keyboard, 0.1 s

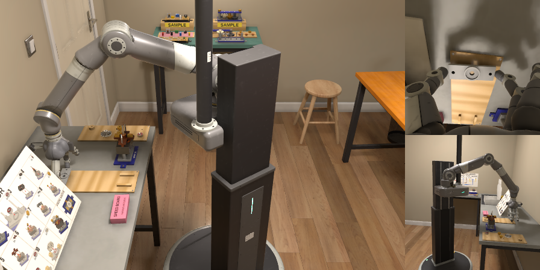R -567 993 1270, 0 100 1, -6 -1 100, 107, tips 0 -69 176, 30 124 157, 0 62 178, -30 124 157. Base. Camera 1863, 0 54 84, 100 1 0

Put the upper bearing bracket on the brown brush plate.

> x6 thumb 0 2 0 middle 0 4 1
